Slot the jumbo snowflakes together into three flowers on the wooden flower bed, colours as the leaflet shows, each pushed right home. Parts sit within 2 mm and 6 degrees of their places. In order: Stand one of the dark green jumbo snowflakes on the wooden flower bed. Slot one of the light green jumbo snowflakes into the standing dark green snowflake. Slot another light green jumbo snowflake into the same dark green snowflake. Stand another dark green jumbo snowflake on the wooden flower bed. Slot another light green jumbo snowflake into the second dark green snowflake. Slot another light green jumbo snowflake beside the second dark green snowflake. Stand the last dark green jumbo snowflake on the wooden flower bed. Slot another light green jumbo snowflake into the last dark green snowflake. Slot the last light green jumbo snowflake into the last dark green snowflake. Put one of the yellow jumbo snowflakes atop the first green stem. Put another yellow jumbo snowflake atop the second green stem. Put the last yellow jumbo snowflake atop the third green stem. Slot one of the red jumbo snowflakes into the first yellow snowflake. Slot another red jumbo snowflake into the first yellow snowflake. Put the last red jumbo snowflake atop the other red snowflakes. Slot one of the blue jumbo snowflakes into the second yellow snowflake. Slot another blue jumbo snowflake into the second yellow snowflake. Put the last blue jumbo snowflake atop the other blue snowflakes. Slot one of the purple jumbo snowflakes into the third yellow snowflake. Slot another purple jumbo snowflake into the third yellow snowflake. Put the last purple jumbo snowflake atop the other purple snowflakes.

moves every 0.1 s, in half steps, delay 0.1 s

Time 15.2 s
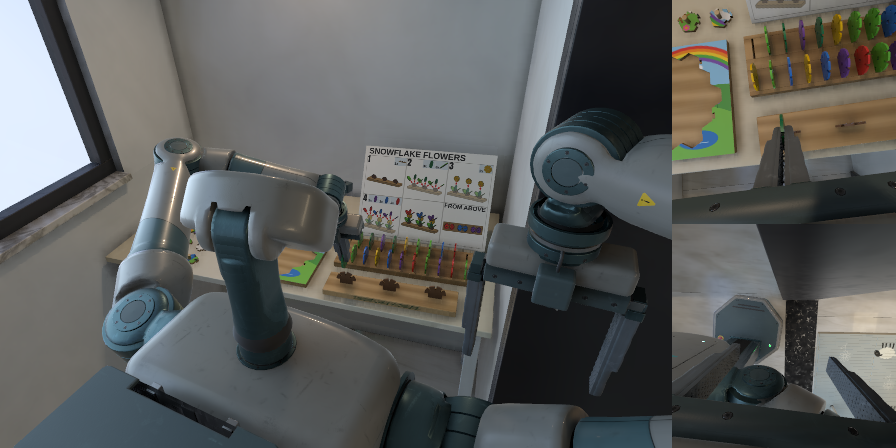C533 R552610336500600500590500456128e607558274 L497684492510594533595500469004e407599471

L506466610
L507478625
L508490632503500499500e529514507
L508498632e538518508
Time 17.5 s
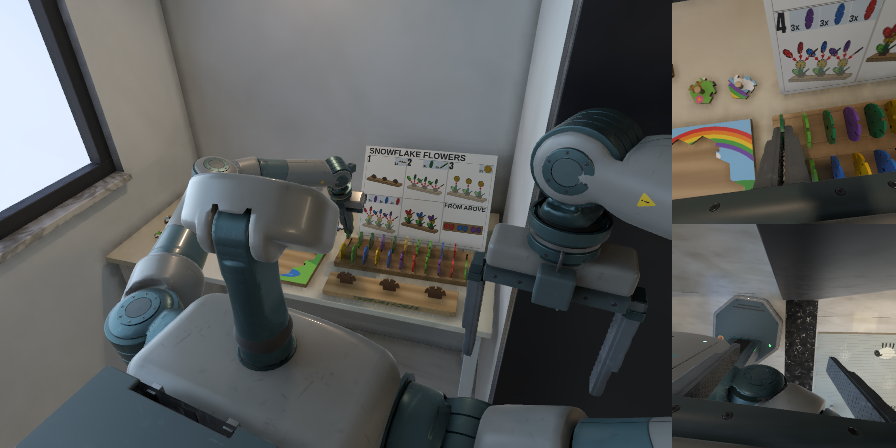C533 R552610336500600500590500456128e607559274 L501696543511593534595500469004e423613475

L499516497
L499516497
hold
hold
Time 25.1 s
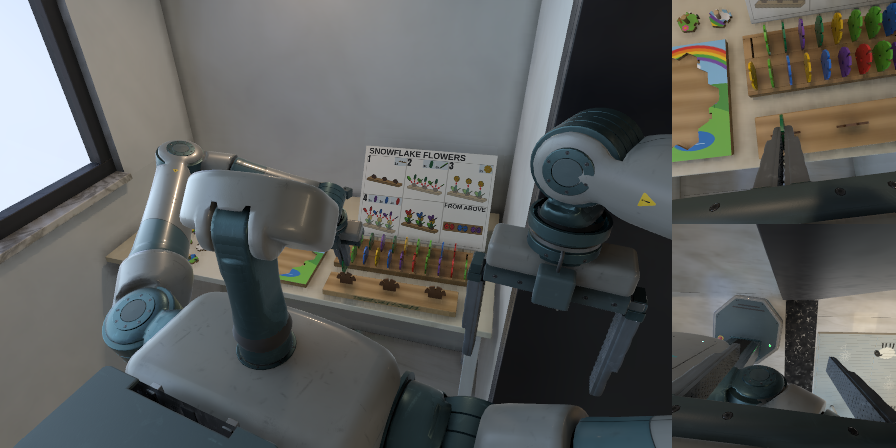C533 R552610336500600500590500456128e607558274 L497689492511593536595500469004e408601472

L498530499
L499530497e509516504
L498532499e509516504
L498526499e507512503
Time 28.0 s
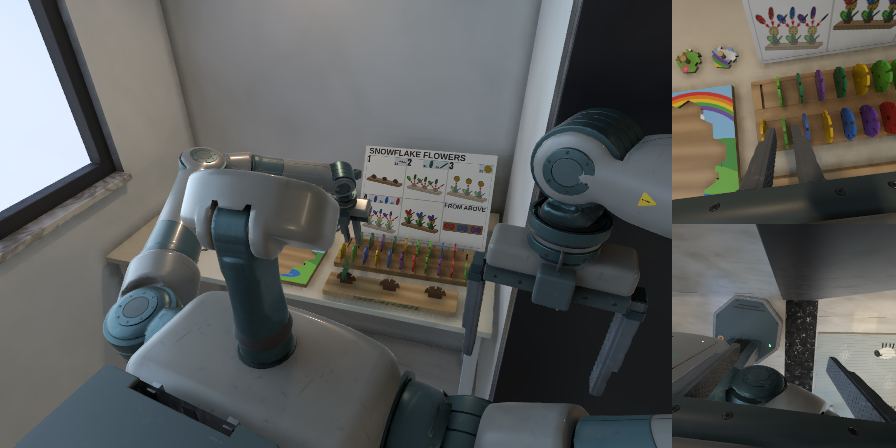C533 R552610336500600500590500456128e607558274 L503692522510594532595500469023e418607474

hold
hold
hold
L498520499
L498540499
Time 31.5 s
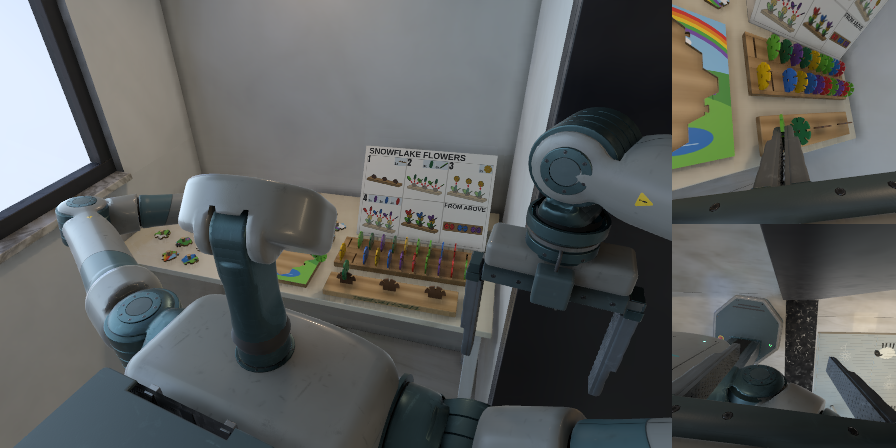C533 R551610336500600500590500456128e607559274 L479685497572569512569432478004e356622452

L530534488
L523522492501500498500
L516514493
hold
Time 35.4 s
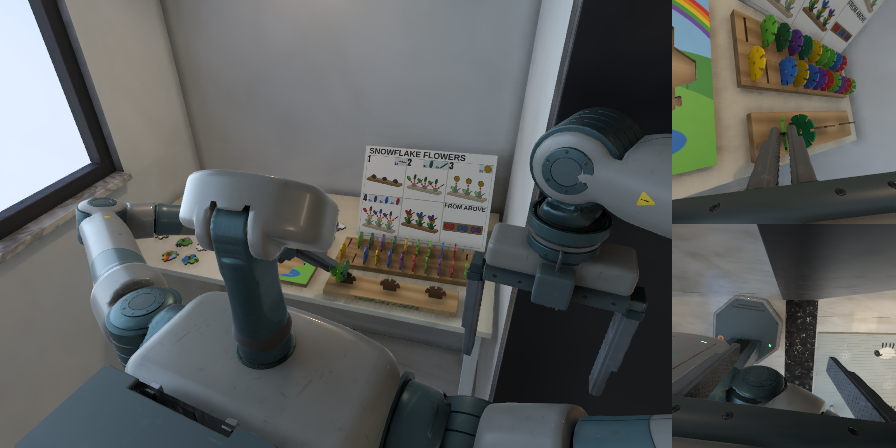C533 R552610336500600500590500456128e607558274 L487693495573567512568430479013e361626455

L539428550
Re500500504 L590454550501500503500e585476557
L617476546502500505500e611472567
L628490540509500516500e637464573
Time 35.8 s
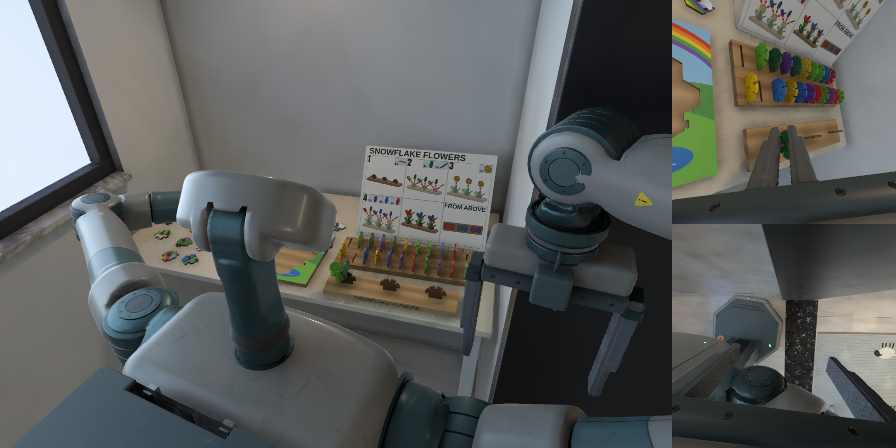C533 R551610336500600500590500456128e607558274 L488681503573567512568429478013e364622457

L628498535514498529500e655452570
L627500533518498537500e673442564
L626508530520496542510e690438553
L627508533522496543500
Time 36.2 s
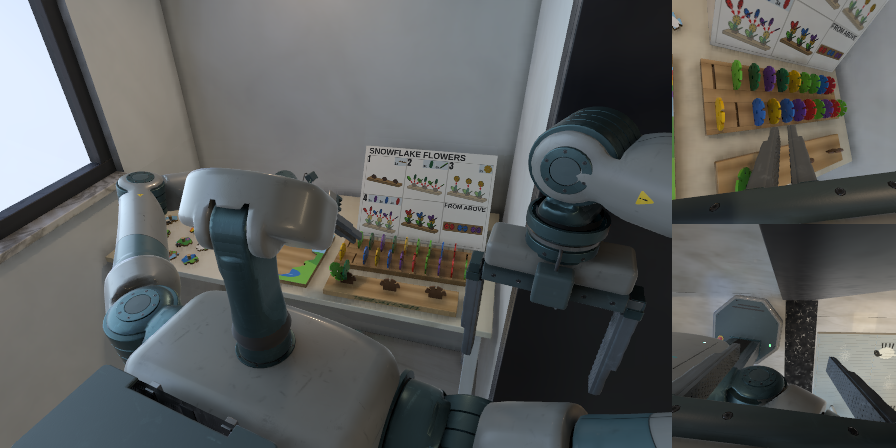C533 R552610336500600500590500456128e607558274 L509681509565575515576440475013e387616469

L628508531522496543500
L626510530522496543500
L624512529522496543500
L624516529522496543500
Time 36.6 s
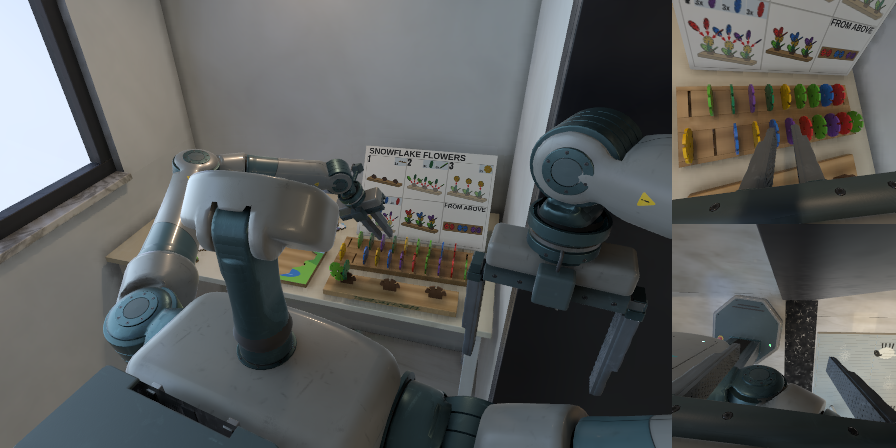C533 R552610336500600500590500456128e607558274 L530683514545586524588462471023e419607474

L622520529522496541500
L618526527521496540500
L608530525520498538500
L586534521515498527500
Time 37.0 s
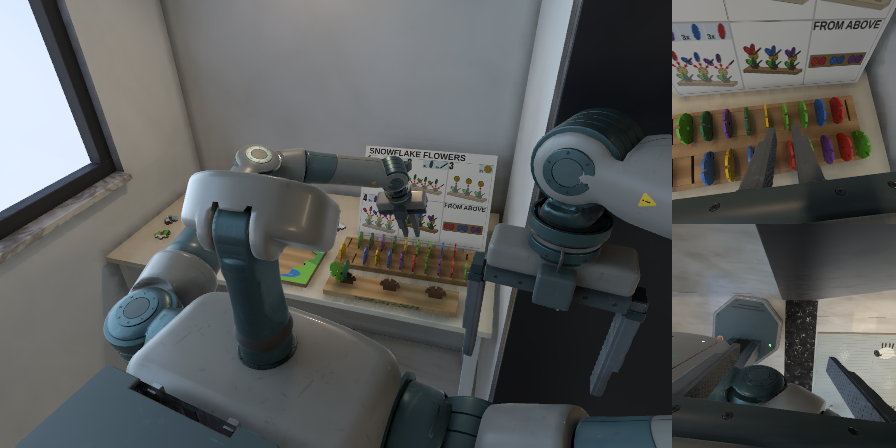C533 R552610336500600500590500456128e607558274 L549686519524591534594487470023e454607469

L559538515
L531532510
L510524506
hold
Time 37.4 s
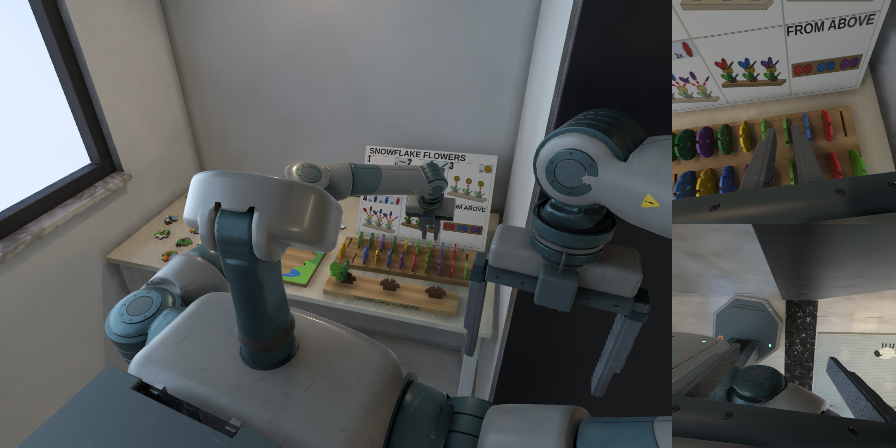C533 R552610336500600500590500456128e607558274 L562692522512591540595500470023e477614460

hold
hold
hold
hold
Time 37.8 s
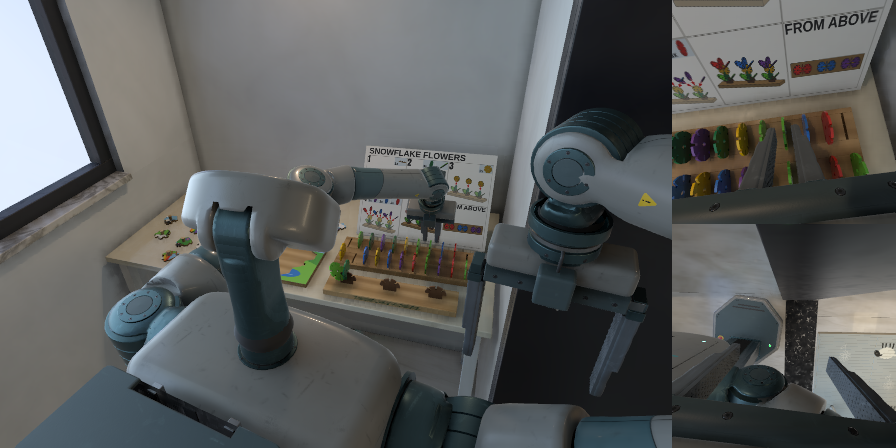C533 R552610336500600500590500456128e607558274 L562693523513591540595500470023e478615460

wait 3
L496498499
L494498500
hold
hold
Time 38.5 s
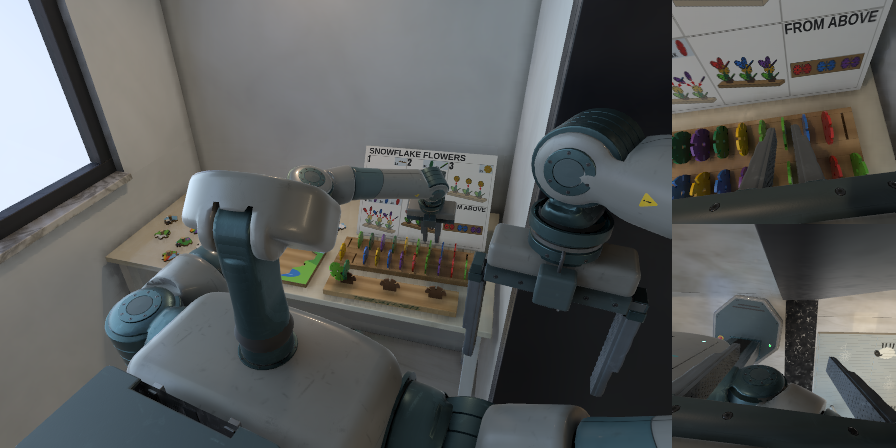C533 R552610336500600500590500456128e607558274 L562694523513591540595500470023e477615460

hold
hold
L498518499
L499538502
L499554502
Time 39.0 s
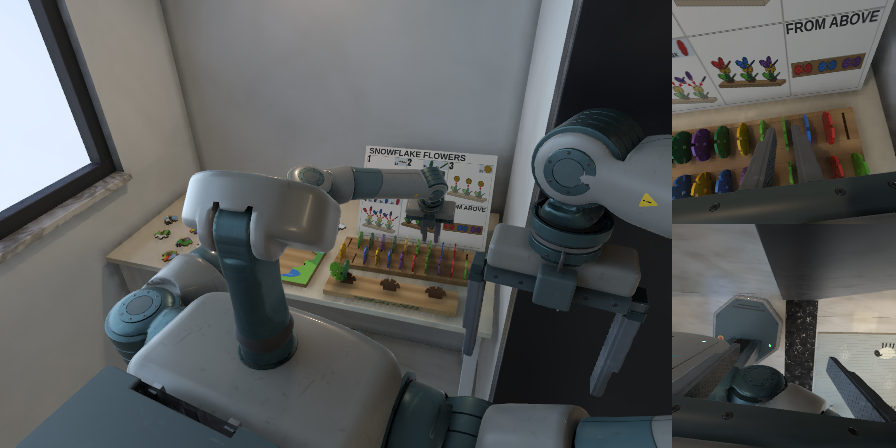C533 R552610336500600500590500456128e607558274 L562694523513591540595500470023e477616460

L499554504
L497542503
L497524501
hold
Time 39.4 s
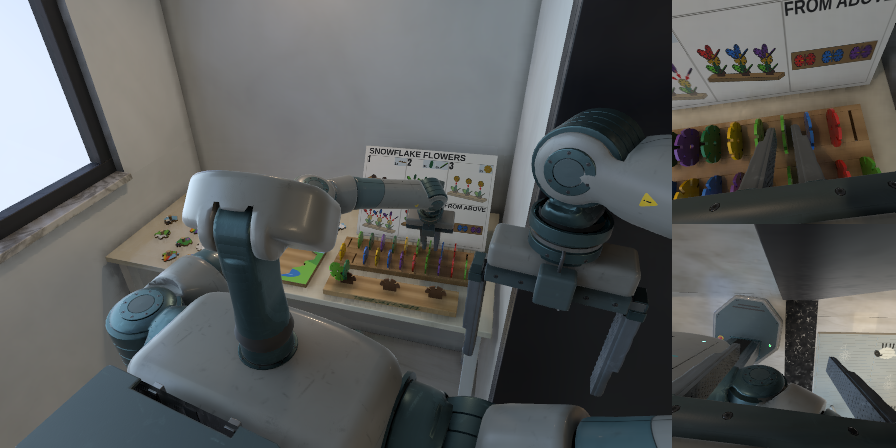C533 R552610336500600500590500456128e607558274 L562702524513591540595500470023e479621459

L498502499
hold
L496498499500500500478
hold
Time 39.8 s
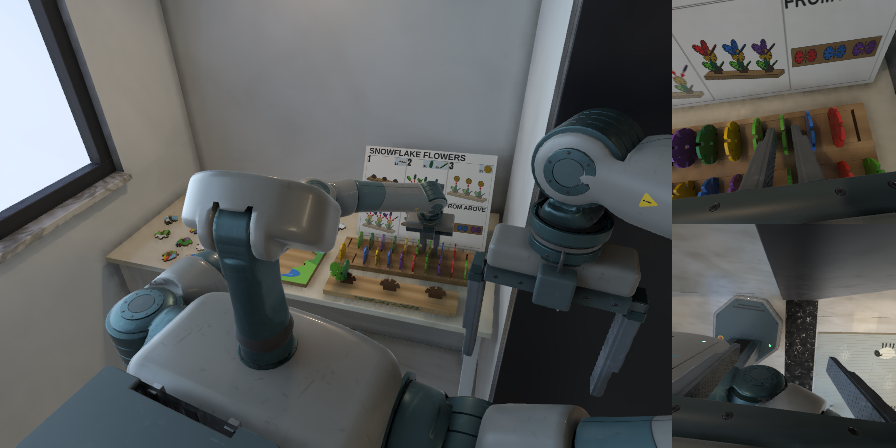C533 R552610336500600500590500456128e607558274 L562704524513591540595500470023e479623459

hold
hold
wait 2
L498480499
L496458499
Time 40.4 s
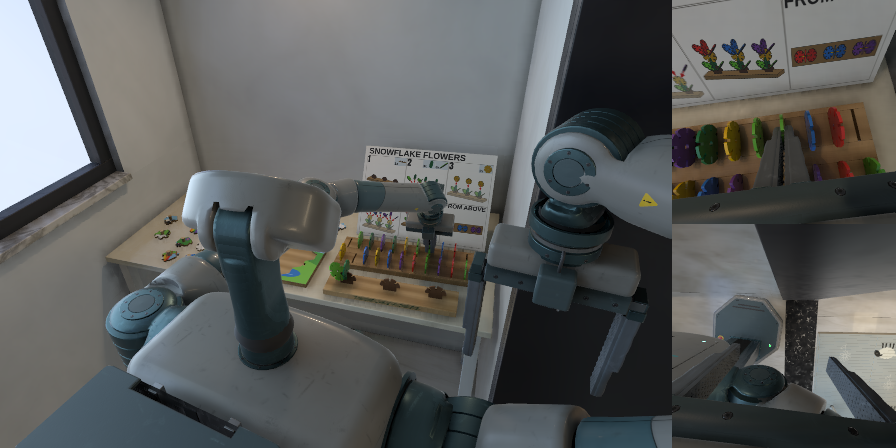C533 R552610336500600500590500456128e607558274 L562704524513591540595500470004e479623459

L488424491
L478402480502500505500
L458402460504500517500e479412505
L440418440507500531500
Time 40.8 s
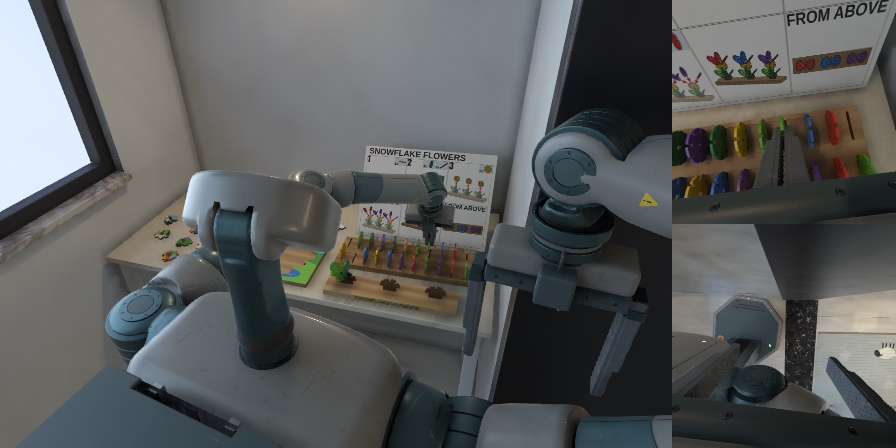C533 R552610336500600500590500456128e607558274 L561695523512590541595501470004e476616461

L424442425510500540500
L416460418512500546500
L412472414514500546500
L407478414513498548500
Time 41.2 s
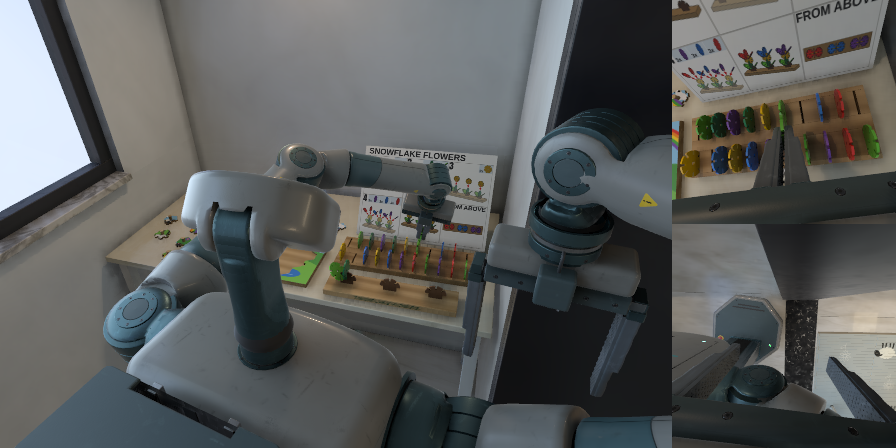C533 R552610336500600500590500456128e607558274 L551684513497589546593519470004e474602460

L405484413513498548500
L404488415513498548500
L401496418513498548500
L399502424513498548500
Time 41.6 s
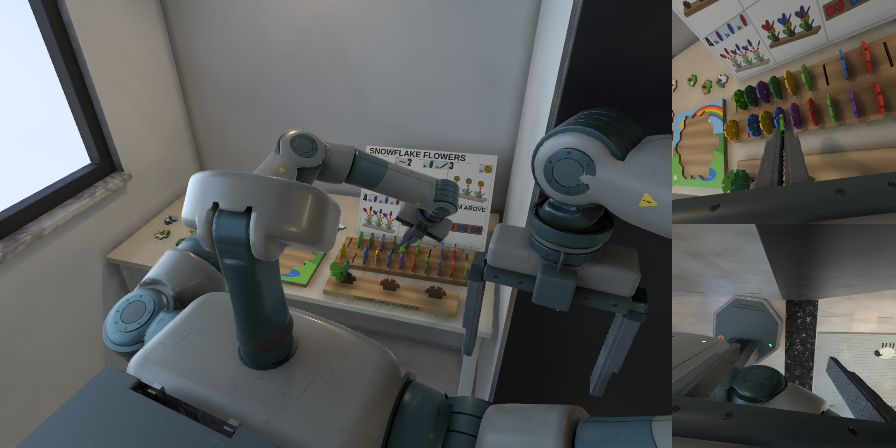C533 R552610336500600500590500456128e607558274 L537681499475581553585544473004e475593457

L396516436513498544500e530492479
L398528449512498539500e524508488
L411538469509498527500e509514499
L426542486
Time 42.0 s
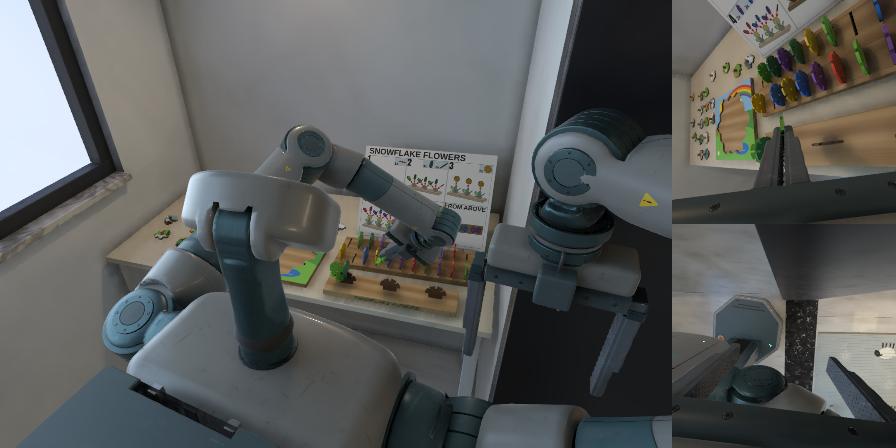C533 R552610336500600500590500456128e607558274 L521683488457568559572565477004e478591454

L447538498
L462530504
L477522504
L484514502
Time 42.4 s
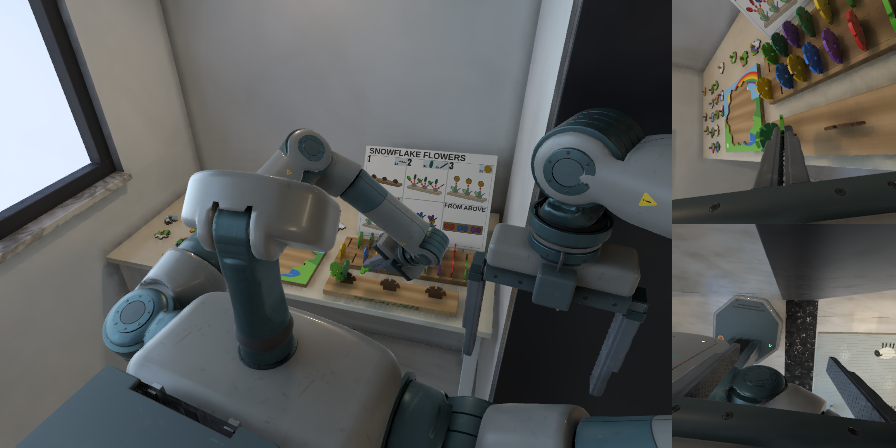C533 R552610336500600500590500456128e607558274 L511689487452564559568570479004e477594456

hold
hold
L496500500
hold
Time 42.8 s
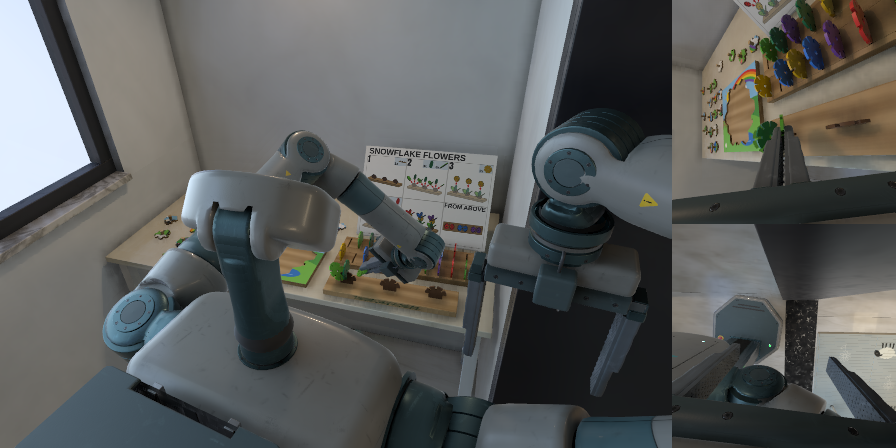C533 R552610336500600500590500456128e607558274 L510691487452564559568570479004e476595457

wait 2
L490504503
L483512506
L476518508
L474520507
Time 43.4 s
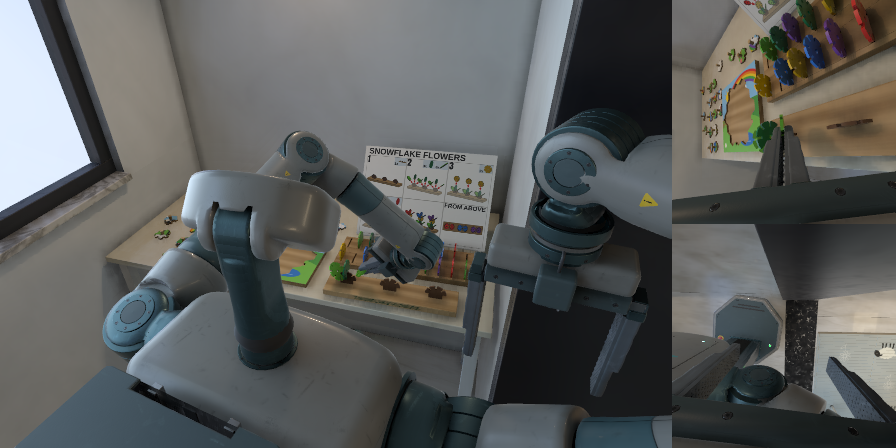C533 R552610336500600500590500456128e607558274 L509692488452564559568570479004e476595457

L476520506
L476522506e483526517
L476522506e479534520
L474524507e474536522
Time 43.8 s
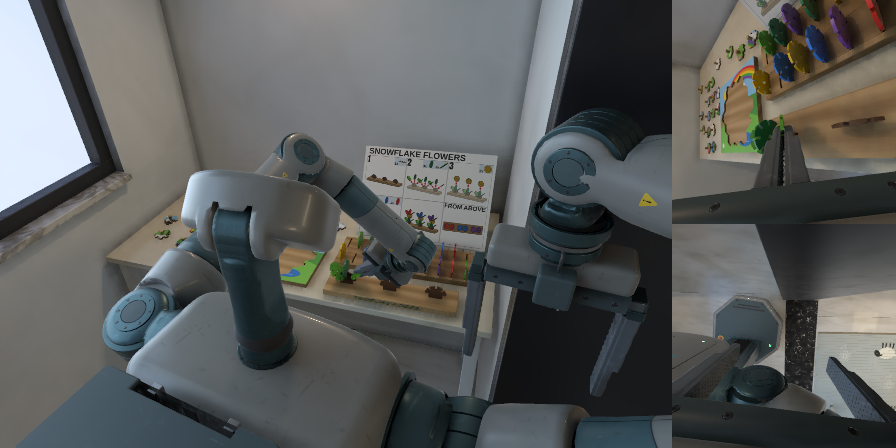C533 R552610336500600500590500456128e607558274 L505695489452564559568570479004e473597459

Le481528516
hold
L485512505
hold
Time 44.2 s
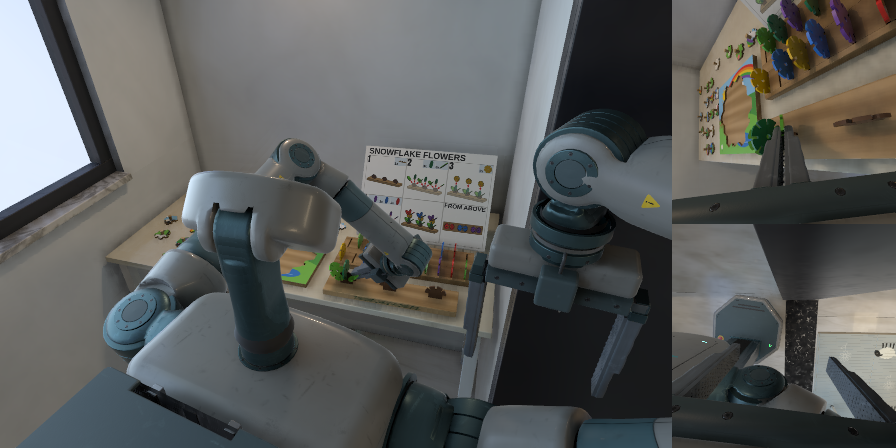C533 R552610336500600500590500456128e607558274 L504697490452564560568570479004e470601462

hold
hold
L495502502
L497498501499500502515
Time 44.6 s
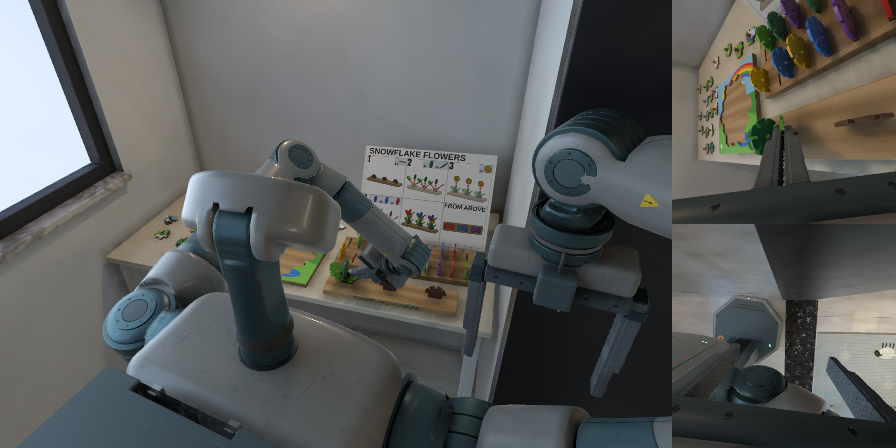C533 R552610336500600500590500456128e607558274 L503698490452564560568570479004e470601462

L497498501499500502509
L500496500500500500500
L501494496
L504492495
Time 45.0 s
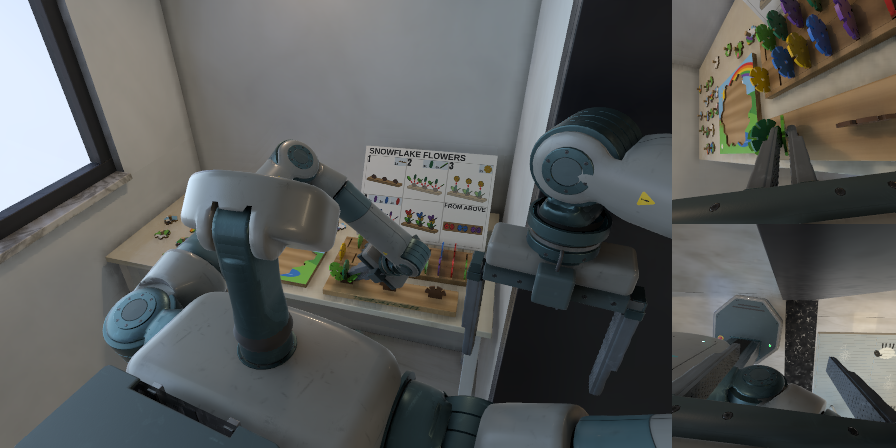C533 R552610336500600500590500456128e607558274 L503698490451564559567571479013e470601462

L516478491
L532460489
L553434486499500497500
L563420493497500492500
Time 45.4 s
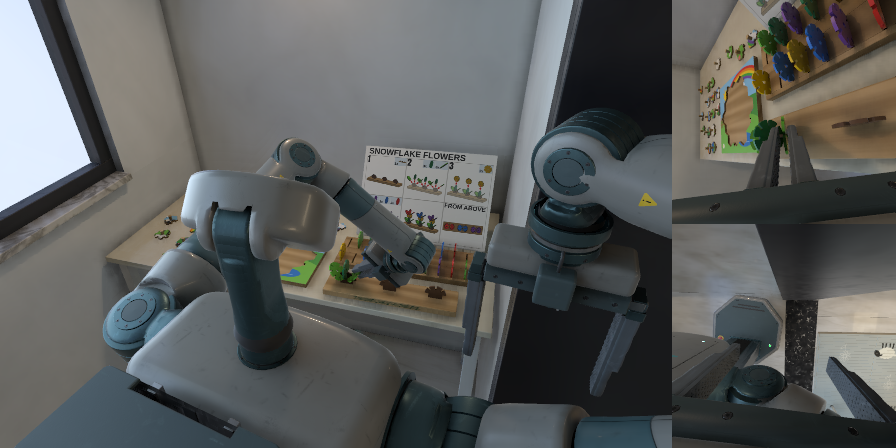C533 R552610336500600500590500456128e607558274 L506694489452564559568571479013e471600461

L552424521492500482500
L534438556488498470500
L513460587483498461500
L505474601482498458500
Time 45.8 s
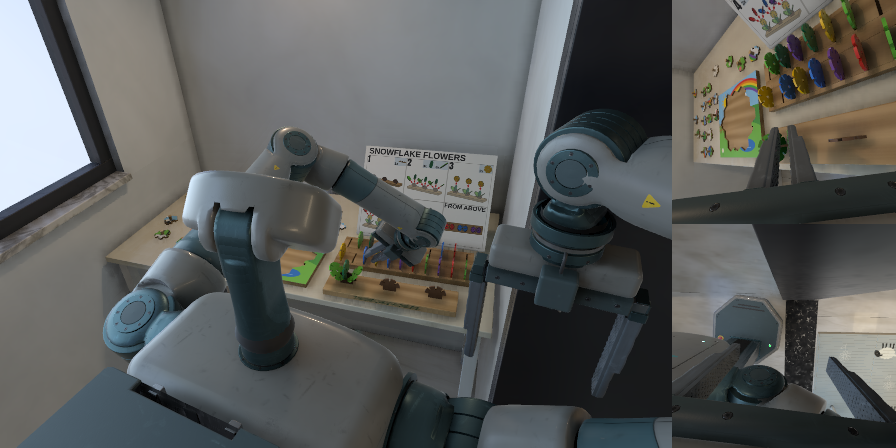C533 R552610336500600500590500456128e607558274 L515683493458571556575562476013e470593460

L501484606481500456500
L503490607483500457500
L503496607483498455500
L505502607483498455510e422534529
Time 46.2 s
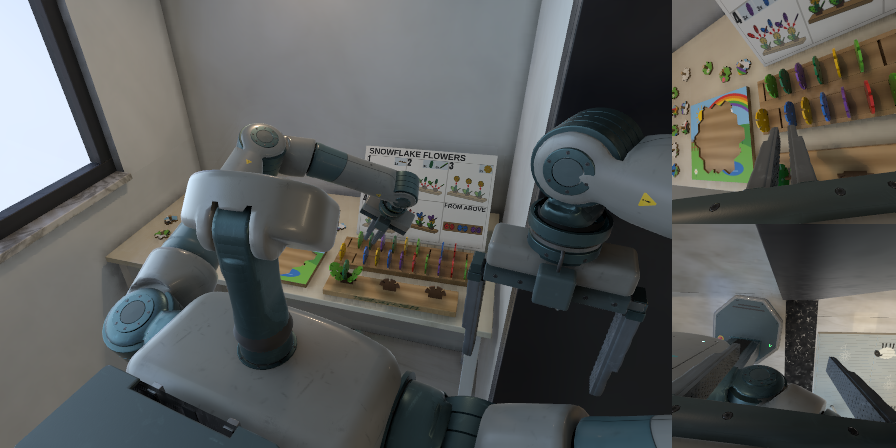C533 R552610336500600500590500456128e607558274 L516681510476585547587540471013e454593466

L505510607482498454500e430542526
L506518605481500456500
L506532599485500457500
L507544587487500463500
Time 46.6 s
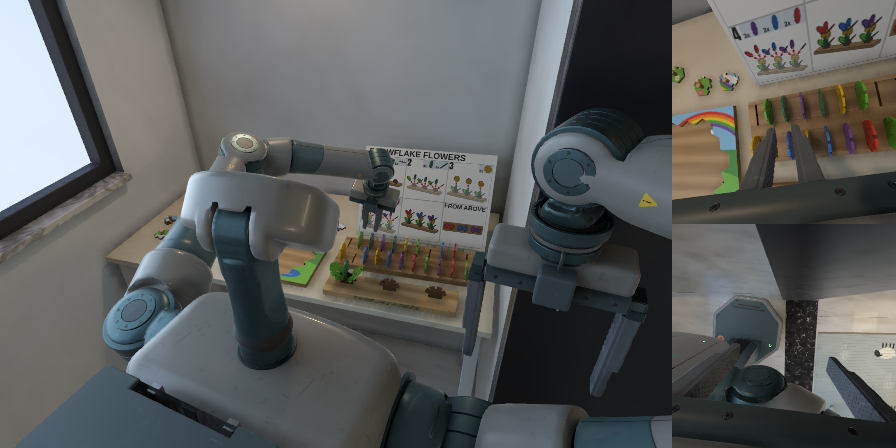C533 R552610336500600500590500456128e607559274 L517682527497593537594515470023e442599471

L506554562491500473500
L502554539
L502544518
L500530506
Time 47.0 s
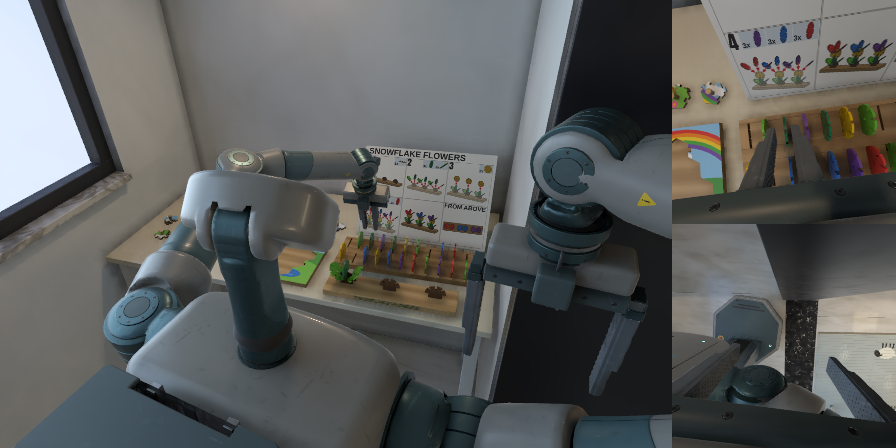C533 R552610336500600500590500456128e607559274 L518691537510594532595500470023e439609473

L500514500
hold
hold
hold
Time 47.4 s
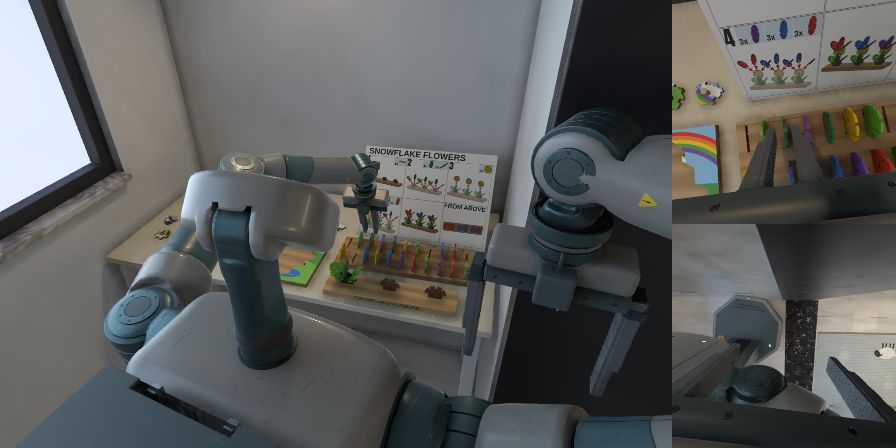C533 R552610336500600500590500456128e607559274 L518693538511594532595500469023e439612473

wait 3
L499498497
hold
hold
L501518498
L499538497
L499554497
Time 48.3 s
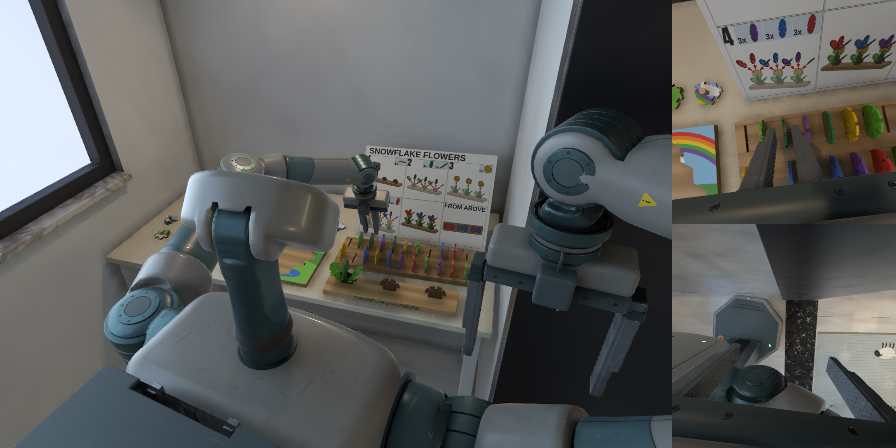C533 R552610336500600500590500456128e607558274 L518695538511594532595500469023e439612473

L498554499
L498540499
L498524499
L498510499
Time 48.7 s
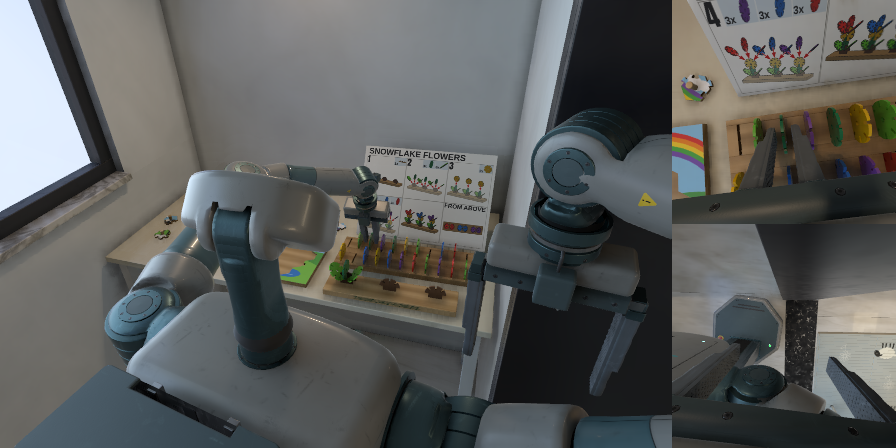C533 R552610336500600500590500456128e607558274 L518703538511594532595500469023e440617474

hold
hold
L498498499500500500478
hold
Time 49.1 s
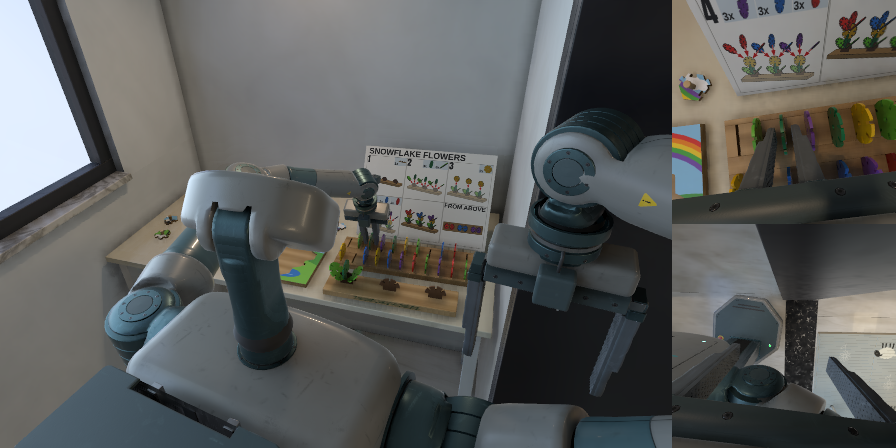C533 R552610336500600500590500456128e607558274 L518704538511594532595500469020e440618474

hold
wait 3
L499480497
L498458495
L500424485
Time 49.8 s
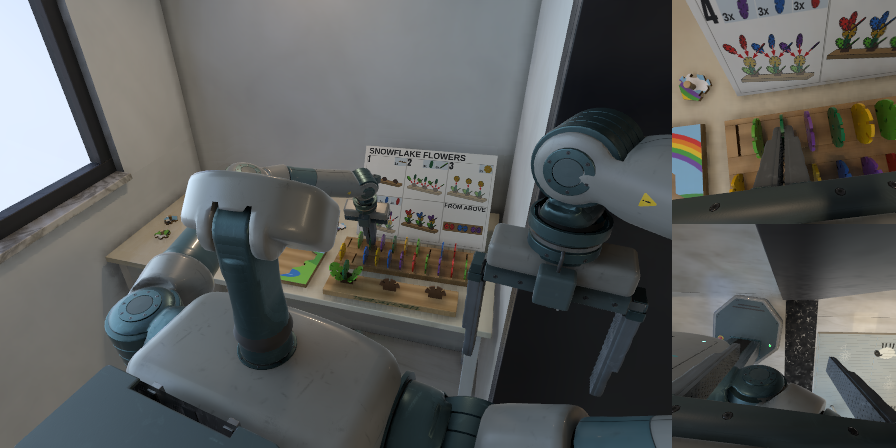C533 R552610336500600500590500456128e607558274 L518704538510594532595500469004e440618473

L502402468
L507402438
L513414408e481426493
L515430386e482430491
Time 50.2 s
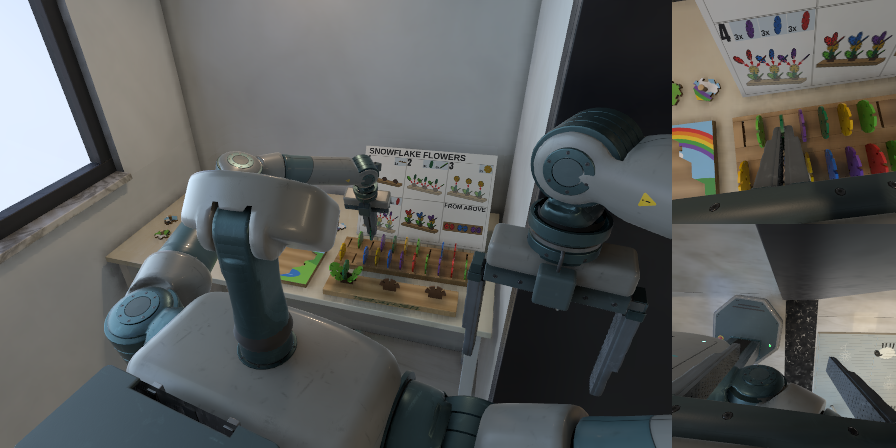C533 R552610336500600500590500456128e607558274 L519691534511594533595500469004e437609473

L515438375
L517446369
L516450367
L517456365497500501500
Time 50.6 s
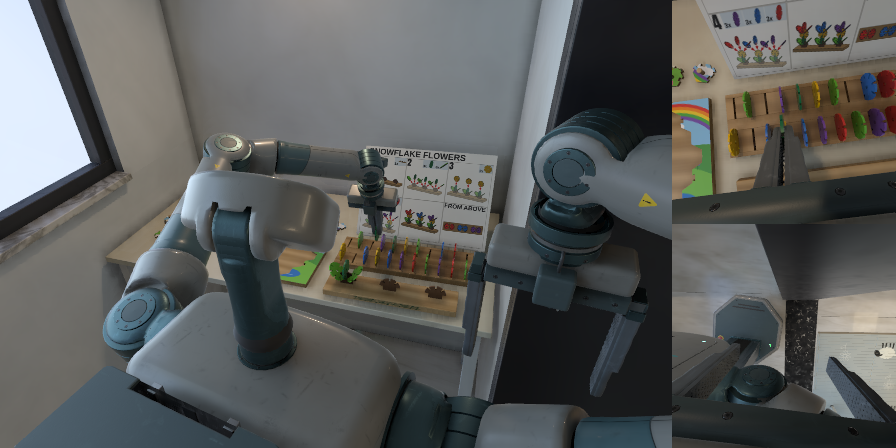C533 R552610336500600500590500456128e607559274 L522680515511594533595500469004e434598472

L517464365
L518486367
L516512377e533484492
L512538410e534502496
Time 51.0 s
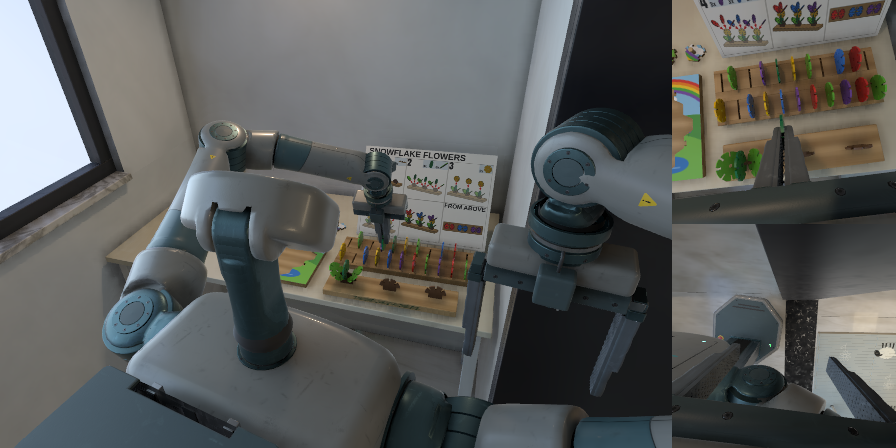C533 R552610336500600500590500456128e607558274 L525674494511594533595500469004e435591470

L506552446497500501500
L501552475
L499542491
L497530497
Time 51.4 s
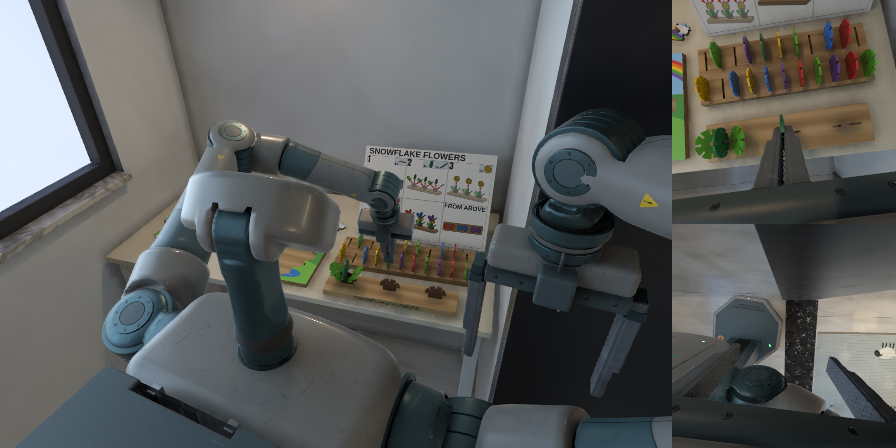C533 R552610336500600500590500456128e607558274 L527681482510594532595501469004e439592469

L496520499
L496510499
L498504499
hold
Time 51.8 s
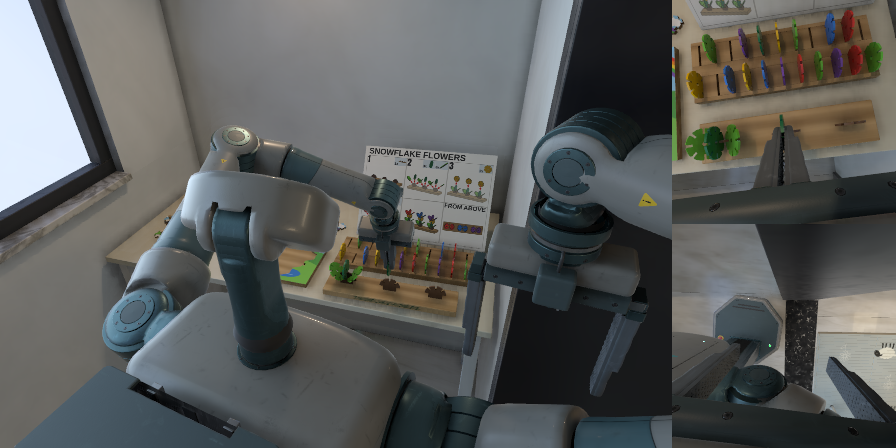C533 R552610336500600500590500456128e607558274 L527686482510594532595500469004e440595470

hold
hold
L498508499
L498518499
L498526499
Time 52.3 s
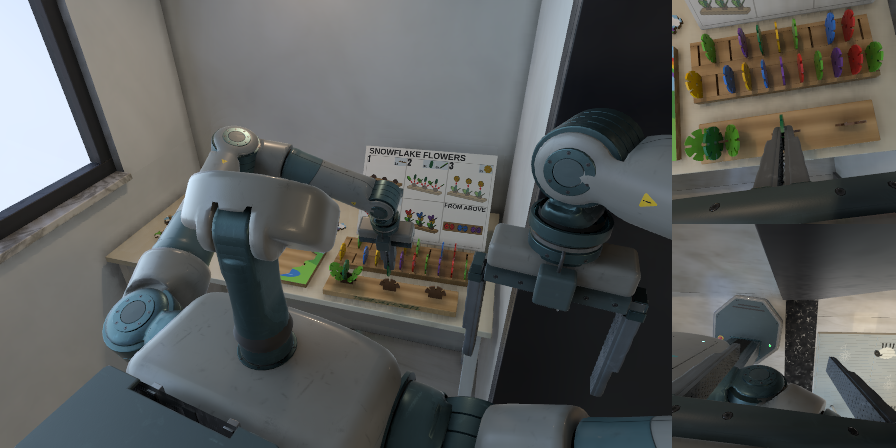C533 R552610336500600500590500456128e607558274 L527686482510594532595500469004e440595470

L498530499
L498530499
L498530499
L498530499
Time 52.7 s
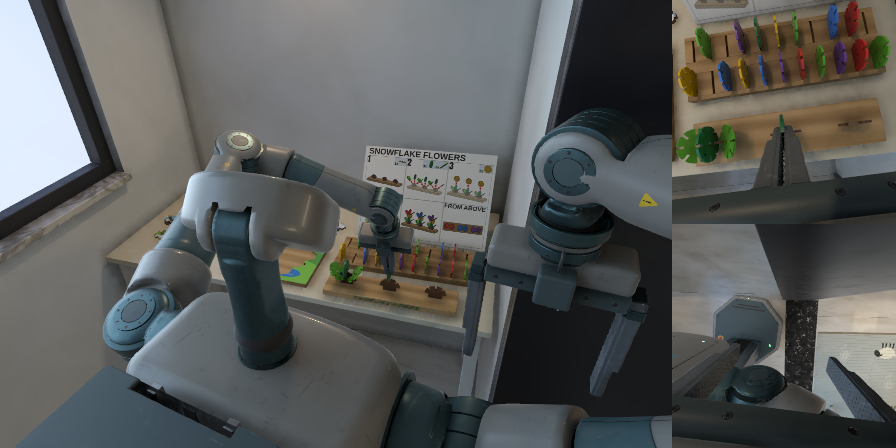C533 R552610336500600500590500456128e607558274 L527691482510594532595500469004e441598471

L496530499
L496522499
hold
hold
